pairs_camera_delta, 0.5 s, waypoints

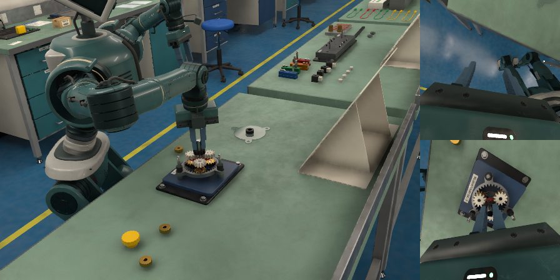R -31 12 1186, 5 83 55, 99 -13 10, 13. L -91 -299 1621, 25 89 38, -38 45 -81, 61. Base. Camera 669, -6 -88 -46

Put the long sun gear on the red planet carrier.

R: position x=+1 y=+8 z=+4 rotation rx=+0.1 ry=+0.0 rz=+0.0 grip=-4 | L: position x=+0 y=+0 z=+0 | base forward=+0 left=+0 turn_left=+0.0
